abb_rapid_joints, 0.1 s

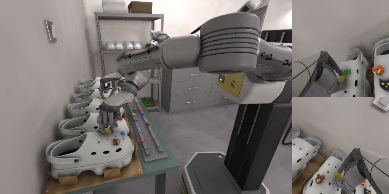R joints 96 42 -105 95 38 -40 101, 781 -7 126, 20 18 -96, 95 18 24, 8, tips 16 33 134, 17 67 135, 7 48 68, -11 47 60. L joints 93 56 -91 92 -129 94 -70, 708 300 126, 18 23 -96, -58 -76 -29, 9, tips 16 -34 135, 17 -68 135, 7 -49 68, -11 -46 60. Torso joints 613. Camera 586 733 430, -3 -92 -39, -100 3 -1
T_ROB_R: MoveAbsJ [95.9,41.8,-105.3,94.7,37.8,-40.0,101.1], vmax, fine, tool0;
T_ROB_R: g_MoveTo 8.2;
T_ROB_R: Set_thumb [15.7,33.2,134.1];
T_ROB_R: Set_index [16.6,67.2,135.2];
T_ROB_R: Set_middle [7.5,48.1,68.3];
T_ROB_R: Set_ring [-10.9,46.7,60.4];
T_ROB_L: MoveAbsJ [92.6,55.8,-90.8,92.4,-129.3,94.4,-69.9], vmax, fine, tool0;
T_ROB_L: g_MoveTo 8.6;
T_ROB_L: Set_thumb [15.7,-33.6,134.6];
T_ROB_L: Set_index [16.8,-67.7,135.3];
T_ROB_L: Set_middle [6.6,-49.1,67.8];
T_ROB_L: Set_ring [-10.8,-46.3,60.0];
Set_torso [613.3];

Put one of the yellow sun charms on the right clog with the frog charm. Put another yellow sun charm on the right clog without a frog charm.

T_ROB_R: MoveAbsJ [95.8,41.7,-105.3,94.6,37.6,-40.0,101.1], vmax, fine, tool0;
T_ROB_R: g_MoveTo 5.9;
T_ROB_R: Set_thumb [15.7,32.2,134.1];
T_ROB_R: Set_index [16.6,67.2,134.3];
T_ROB_R: Set_middle [7.4,47.6,68.7];
T_ROB_R: Set_ring [-10.9,46.8,60.4];
T_ROB_L: g_MoveTo 6.5;
T_ROB_L: Set_thumb [15.7,-32.6,134.6];
T_ROB_L: Set_index [16.8,-68.6,135.3];
T_ROB_L: Set_middle [6.5,-49.2,67.9];
T_ROB_L: Set_ring [-10.8,-45.7,60.3];
